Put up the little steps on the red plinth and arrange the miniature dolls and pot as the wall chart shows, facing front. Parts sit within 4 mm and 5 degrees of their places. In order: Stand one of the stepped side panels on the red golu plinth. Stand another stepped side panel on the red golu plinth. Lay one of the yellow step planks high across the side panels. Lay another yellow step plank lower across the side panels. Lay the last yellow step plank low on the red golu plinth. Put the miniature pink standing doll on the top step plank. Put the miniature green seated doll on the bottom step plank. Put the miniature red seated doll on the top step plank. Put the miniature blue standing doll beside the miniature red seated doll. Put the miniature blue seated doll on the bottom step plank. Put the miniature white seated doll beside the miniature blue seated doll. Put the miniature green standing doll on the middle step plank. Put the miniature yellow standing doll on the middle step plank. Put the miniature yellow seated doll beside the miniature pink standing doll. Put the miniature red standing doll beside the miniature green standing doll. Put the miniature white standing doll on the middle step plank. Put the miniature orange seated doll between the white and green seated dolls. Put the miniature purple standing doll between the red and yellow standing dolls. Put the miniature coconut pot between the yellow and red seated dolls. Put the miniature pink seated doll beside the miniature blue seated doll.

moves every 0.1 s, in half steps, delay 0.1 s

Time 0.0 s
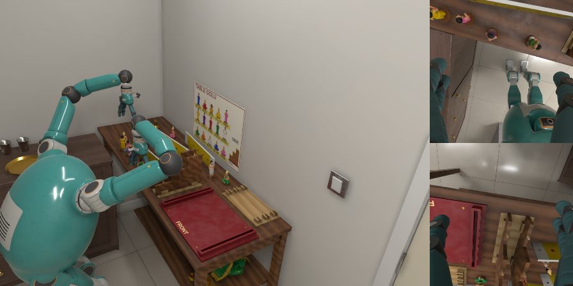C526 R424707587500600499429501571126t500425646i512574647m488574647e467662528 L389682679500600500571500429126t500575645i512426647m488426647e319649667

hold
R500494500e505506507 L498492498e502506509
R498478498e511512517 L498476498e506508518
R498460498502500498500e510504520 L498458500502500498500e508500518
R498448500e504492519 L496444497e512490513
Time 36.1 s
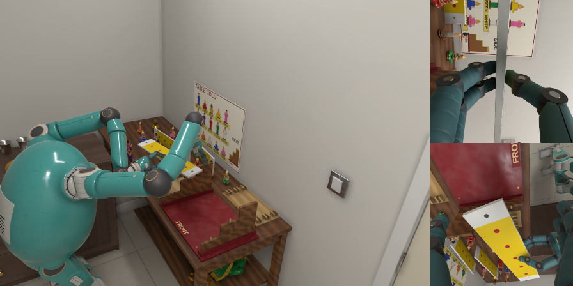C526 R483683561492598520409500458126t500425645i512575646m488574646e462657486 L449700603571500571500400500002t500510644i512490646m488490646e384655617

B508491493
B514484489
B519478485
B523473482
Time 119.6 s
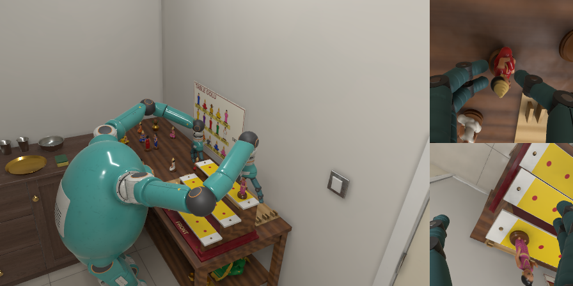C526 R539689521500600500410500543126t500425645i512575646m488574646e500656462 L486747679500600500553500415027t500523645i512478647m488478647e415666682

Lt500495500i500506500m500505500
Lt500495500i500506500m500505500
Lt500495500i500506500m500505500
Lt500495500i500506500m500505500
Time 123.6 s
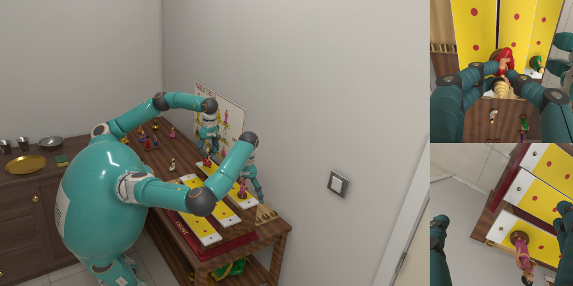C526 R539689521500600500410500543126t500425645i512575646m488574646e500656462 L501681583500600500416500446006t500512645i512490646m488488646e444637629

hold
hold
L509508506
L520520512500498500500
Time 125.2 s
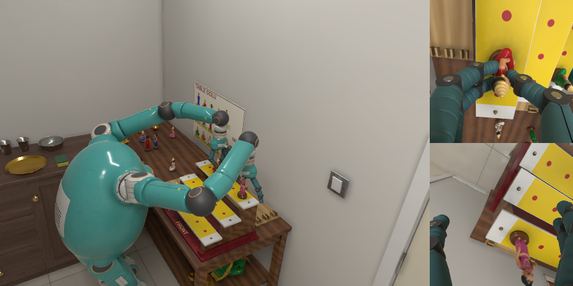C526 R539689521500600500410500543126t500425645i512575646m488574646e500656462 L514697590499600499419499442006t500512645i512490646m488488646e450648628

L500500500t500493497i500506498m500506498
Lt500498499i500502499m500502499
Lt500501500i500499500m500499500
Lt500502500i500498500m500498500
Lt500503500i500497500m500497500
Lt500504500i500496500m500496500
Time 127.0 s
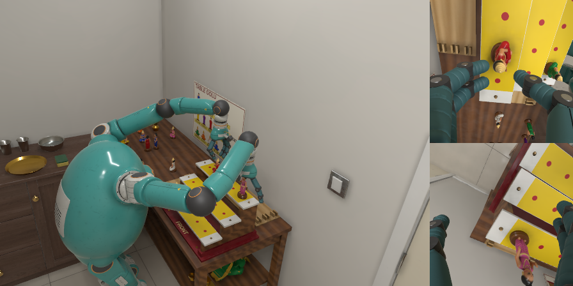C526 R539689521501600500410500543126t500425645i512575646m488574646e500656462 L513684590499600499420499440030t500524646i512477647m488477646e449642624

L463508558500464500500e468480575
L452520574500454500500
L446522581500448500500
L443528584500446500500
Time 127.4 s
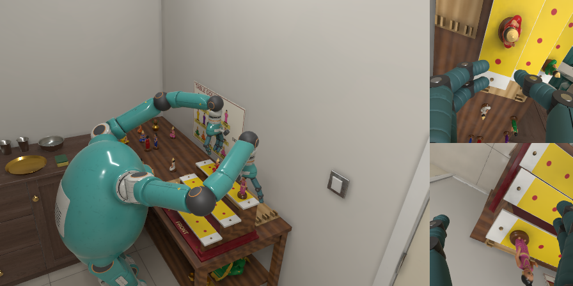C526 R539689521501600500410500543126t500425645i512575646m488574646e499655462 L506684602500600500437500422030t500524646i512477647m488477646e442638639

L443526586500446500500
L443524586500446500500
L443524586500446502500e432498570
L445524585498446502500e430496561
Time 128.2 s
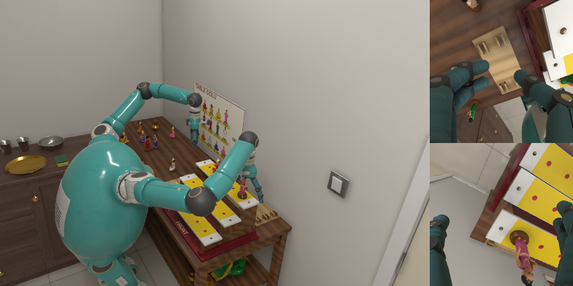C526 R539689521501600500410500543126t500425645i512575646m488574646e500656462 L480696641501600499519499402030t500524646i512477647m488477646e409639674

L443524584500446502500e426506533
L445524585500448500500
L445522585500448500500
L443524586500446500500
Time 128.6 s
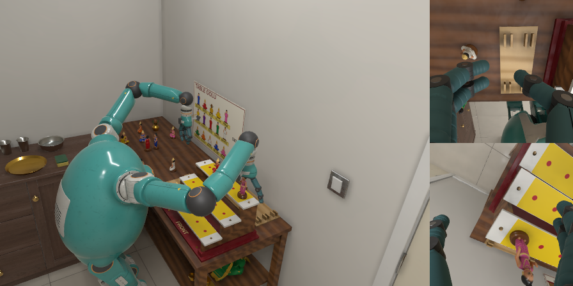C526 R539689521500600500410500543126t500425645i512575646m488574646e500656462 L468701660501600499556499417030t500524646i512477647m488477646e393642681

L443524586502446500500
L443524584502446502500
L443524584500446502500e439514510
L443524586500446500500
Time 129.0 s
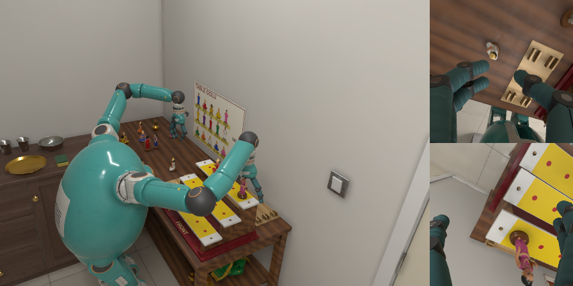C526 R539689521500600500410500543126t500425645i512575646m488574646e500656462 L457706676500600500582500443030t500524646i512477647m488477646e382645684

L443524584500446500500
L443526586500446500500
L445524587502448500500
L445524585502448500500
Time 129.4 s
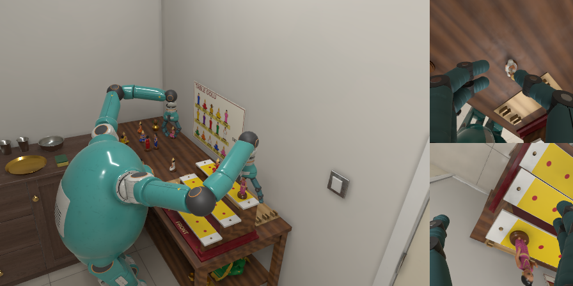C526 R539689521500600500410500543126t500425645i512575646m488574646e500655462 L443712698500600499599499486030t500524646i512477647m488477646e368651686

L443524584500446500500
L443524584500446500500
L443524584500446500500e482506498
L443524584500446500500
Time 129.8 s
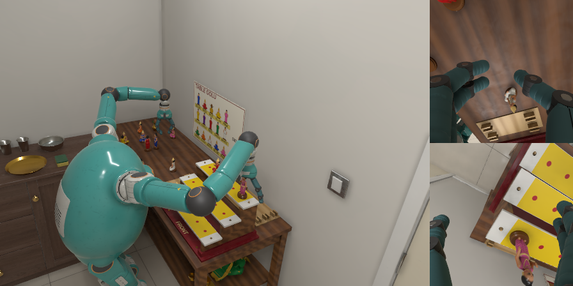C526 R539689521500600500410500543126t500425645i512575646m488574646e500656462 L431717716500600499597500526030t500524646i512477647m488477646e362654686

L445522585502448500500
L446524581502450502500
L450522573500452500500
L464516556500464500500
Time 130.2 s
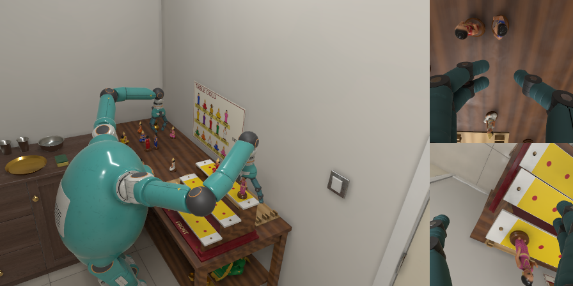C526 R539689521501600500410500543126t500425645i512575646m488574646e500656462 L419722734500600499579500561030t500524646i512477647m488477646e362656687

L478510536502478500500
L490504516502490500500
hold
hold
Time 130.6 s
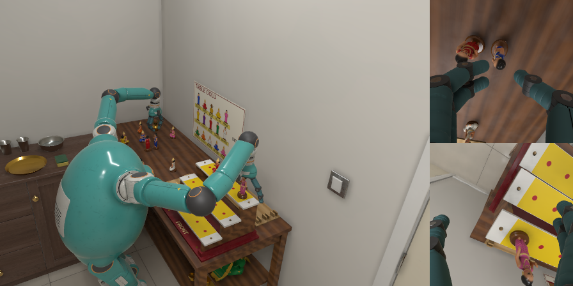C526 R539689521500600500410500543126t500425645i512575646m488574646e500656462 L415724741500600500569500572030t500524646i512477647m488477646e363657687

hold
hold
L500510498500502500500t500501500i500499500m500499501
L501522496500504500500
L500536498500504500500
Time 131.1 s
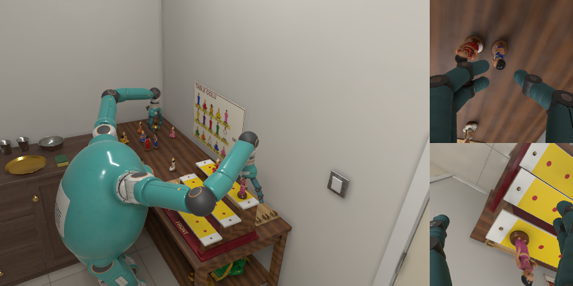C526 R539689521500600500410500543126t500425645i512575646m488574646e500656462 L415726740500600500570500571031t500525646i512477647m488477647e363657687

L500544498500504500500
L500550498
L500550498500502500500
L500540500
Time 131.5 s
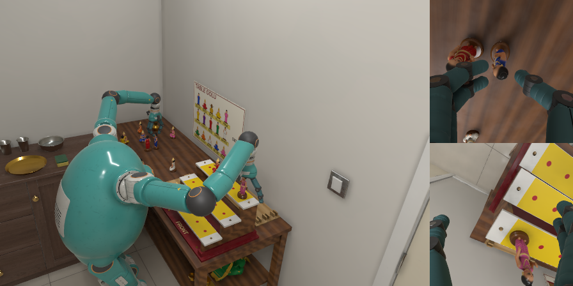C526 R539689521500600500410500543126t500425645i512575646m488574646e500656462 L415734740500600500571500570032t500525646i512476647m488476647e364659688

L500526500
L500514500
hold
hold
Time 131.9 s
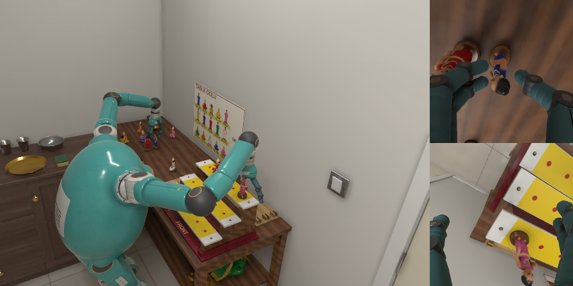C526 R539689521500600500410500543126t500425645i512575646m488574646e500656462 L415740740500600500572500570032t500525646i512477647m488476647e365661689

Lt500495500i500504500m500505500
Lt500494500i500505500m500506500
Lt500494500i500505500m500506500
Lt500494500i500505500m500506500
Lt500494500i500505500m500506500
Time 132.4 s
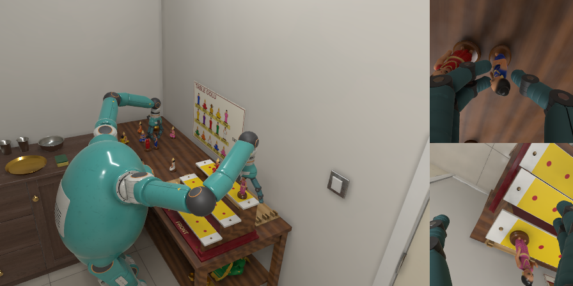C526 R539689521500600500410500543126t500425645i512575646m488574646e500656462 L415741740500600500572500570022t500520646i512481647m488481647e365661689

Lt500494500i500505500m500506500
Lt500494500i500505500m500506500
Lt500498499i500501499m500502499
Lt500495498i500504499m500505498
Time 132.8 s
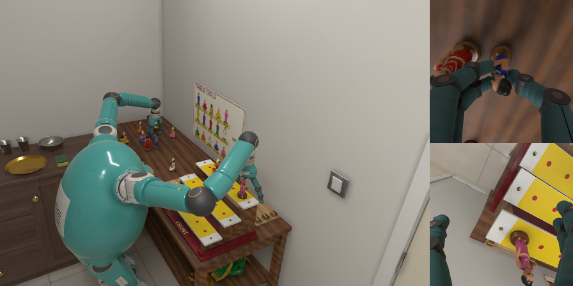C526 R539689521500600500410500543126t500425645i512575646m488574646e500656462 L415740740500600500572500570012t500515647i512485647m488486648e364661689

Lt500491495i500507497m500508496
L500498500t500488495i500509497m500509496
L500484500
L500466498m500509497
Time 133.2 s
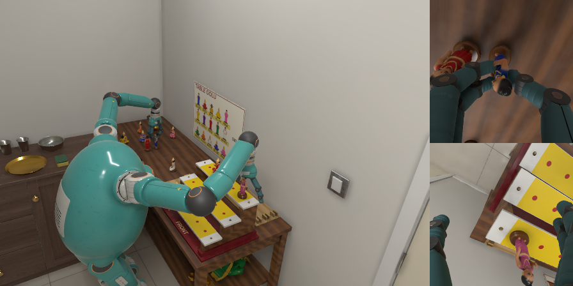C526 R539689521500600500410500543126t500425645i512575646m488574646e500656462 L415740740500600500572500570010t500514645i512486647m488487647e364661689

L504446491e491480492
L513436478
L528444453
L540458429500498500500
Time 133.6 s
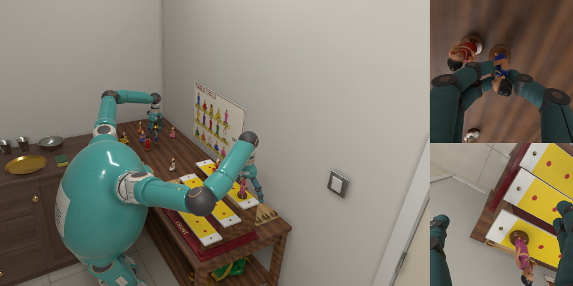C526 R539689521501600500410500543126t500425645i512575646m488574646e500656462 L417728737500600500572500570010t500514645i512486646m488487647e361657687

L546464416
L551464411
L551466411
L552464409498498500500
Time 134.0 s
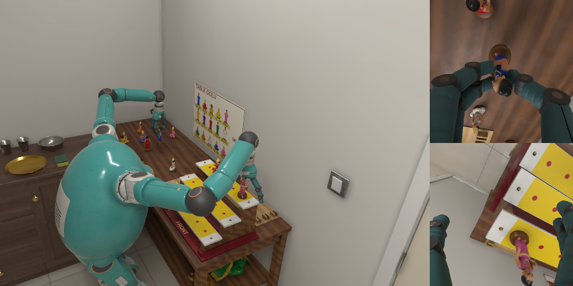C526 R539689521500600500410500543126t500425645i512575646m488574646e500656462 L427720718500600501571499570010t500514645i512486646m488487647e360654686

L550464408e519478496
L551464411
L551464411500498500500
L552464409
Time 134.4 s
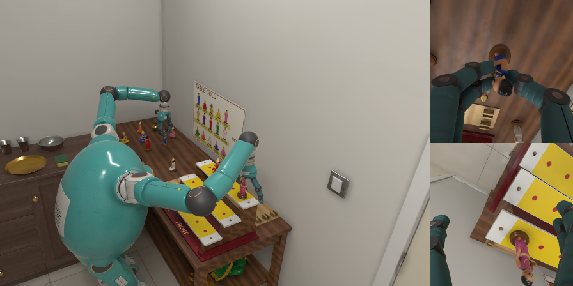C526 R539689521500600500410500543126t500425645i512575646m488574646e500656462 L438713698500600500570500571010t500514645i512486646m488487647e365650685

L552466409
L550466410498498500500e549470492
L550464410e551466488
L551464411e558468486
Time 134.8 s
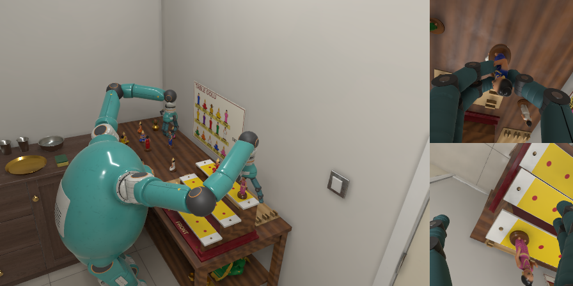C526 R539689521501600500410500543126t500425645i512575646m488574646e500656462 L448706681500600501569500572010t500514645i512486646m488487647e373645684

L551466411e563466481
L550466408
L550462408498498500500
L550464410
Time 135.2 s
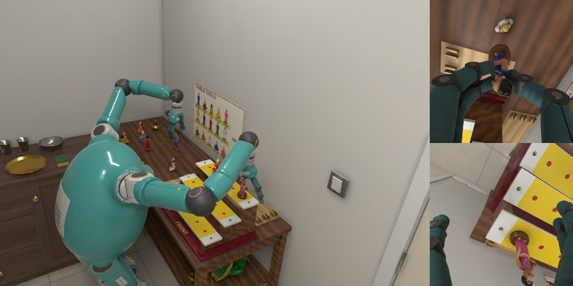C526 R539689521501600500410500543126t500425645i512575646m488574646e500656462 L460697659500600500569500572010t500514645i512486646m488487647e390636678

L551464411
L551464411500498498500e567464453
L551464411e562466450
L550464408e567472445
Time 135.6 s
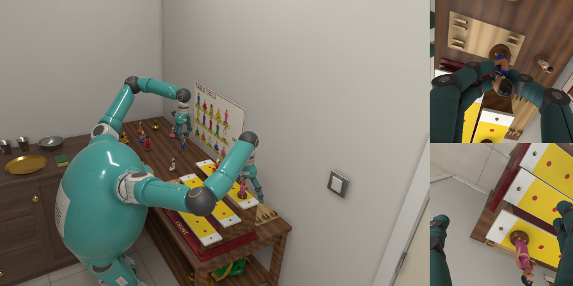C526 R539689521500600500410500543126t500425645i512575646m488574646e500656462 L471690639500600501568500574010t500514645i512486646m488487647e405629669

L550466408e566476440
L550464410498498500500e561476435
L550464410
L550464410
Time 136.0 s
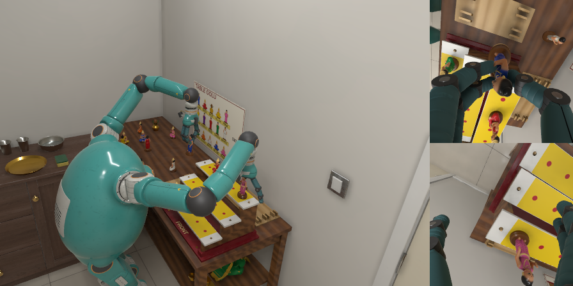C526 R539689521500600500410500543126t500425645i512575646m488574646e500656462 L480683622500600500567500574010t500514645i512486646m488487647e415625658

L549466414500498500500
L546468420
L533476440
L520486461
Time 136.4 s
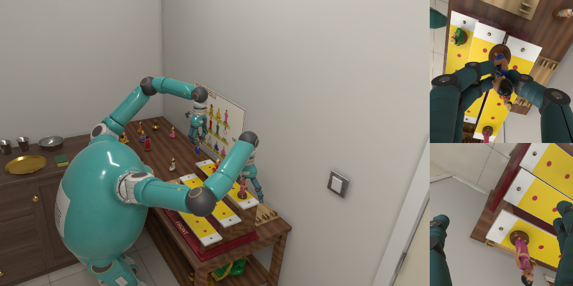C526 R539689521501600500410500543126t500425645i512575646m488574646e500656462 L491676603499600500567500575010t500514645i512486646m488487647e428623642

L510494484
hold
hold
hold
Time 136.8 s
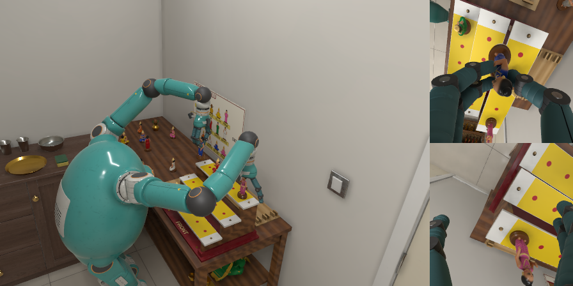C526 R539689521500600500410500543126t500425645i512575646m488574646e500656462 L494674597500600500567500575010t500514645i512486646m488487647e431623637

L509508506500500498500
L518518512
L529534518502502498500
L536542524503504496500
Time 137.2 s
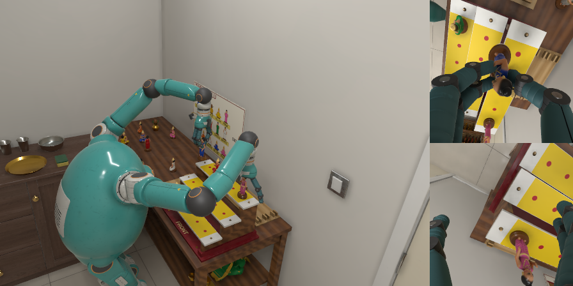C526 R539689521501600500410500543126t500425645i512575646m488574646e500656462 L495676599501600500566500575010t500514645i512486646m488487647e432624637

L538544524503502496500
L532540521503502496500
L522536513
L511530506
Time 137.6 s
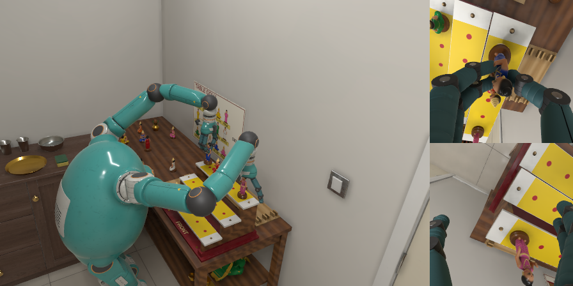C526 R539689521500600500410500543126t500425645i512575646m488574646e500656462 L504686604503600502568496573010t500514645i512486646m488487647e437630638

L504522503500500498500
L500516500
hold
hold
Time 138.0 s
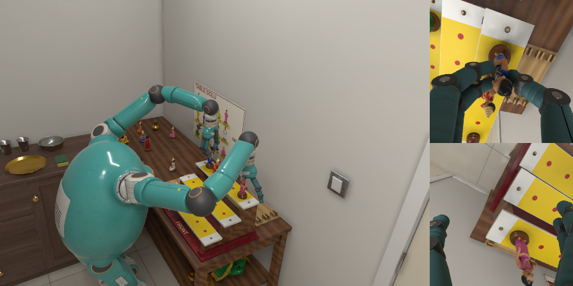C526 R539689521501600500410500543126t500425645i512575646m488574646e500656462 L504691604504600503568496573010t500514645i512486646m488487647e437632639

L500500500
hold
Lt500492497i500506498m500507498
Lt500497499i500502499m500502499
Lt500501500i500499500m500499500
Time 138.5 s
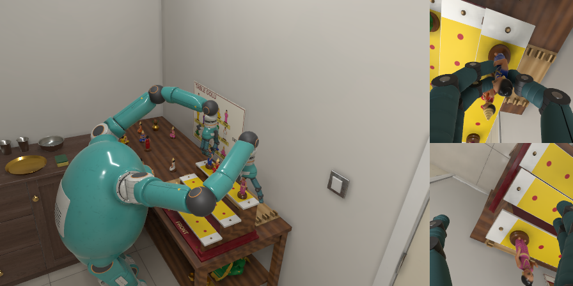C526 R539689521500600500410500543126t500425645i512575646m488574646e500656462 L505691604504600502568496573010t500514646i512486646m488487647e437632640

Lt500502500i500498500m500498500
Lt500503500i500497500m500497500
Lt500504500i500496500m500496500
Lt500508500i500492500m500492500
Li500494500
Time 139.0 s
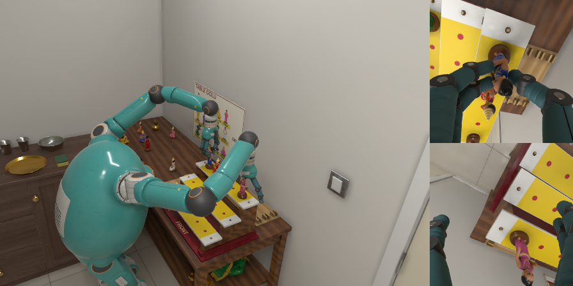C526 R539689521500600500410500543126t500425645i512575646m488574646e500656462 L505691604504600502568496573017t500517646i512483647m488484647e437632640

hold
hold
L500498500
L500486500
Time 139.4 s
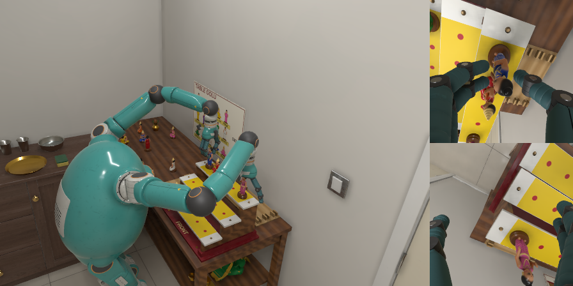C526 R539689521500600500410500543126t500425645i512575646m488574646e500656462 L504691604504600502568496573030t500524646i512477647m488477647e437632640

L500470500
L500448498
L498436500
L492448509500504500500
